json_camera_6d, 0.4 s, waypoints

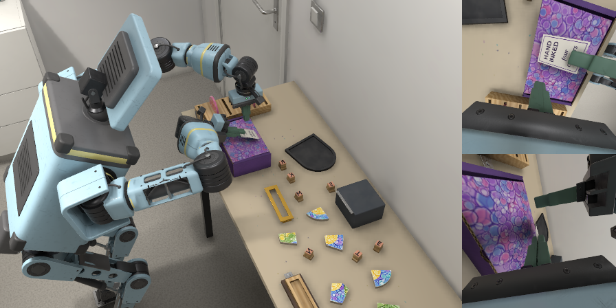R 34 -75 1939, 87 4 49, 35 -76 -55, 0. L 55 -133 1992, 4 70 71, -94 28 -22, 0. Base. Camera 1455, -4 -70 -72
{"right": {"position": [0.034, -0.075, 1.939], "rotation": [-0.347, -0.652, 0.674, 0.349, -0.757, -0.553], "gripper": 0.000}, "left": {"position": [0.055, -0.133, 1.992], "rotation": [0.351, 0.654, -0.670, -0.936, 0.275, -0.221], "gripper": 0.000}, "base": [0.000, 0.000, 0.000]}

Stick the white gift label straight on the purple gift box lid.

{"right": {"position": [0.020, -0.086, 1.951], "rotation": [-0.347, -0.653, 0.674, 0.349, -0.756, -0.553], "gripper": 0.000}, "left": {"position": [0.057, -0.130, 1.992], "rotation": [0.350, 0.654, -0.671, -0.936, 0.276, -0.219], "gripper": 0.000}, "base": [0.000, 0.000, 0.000]}
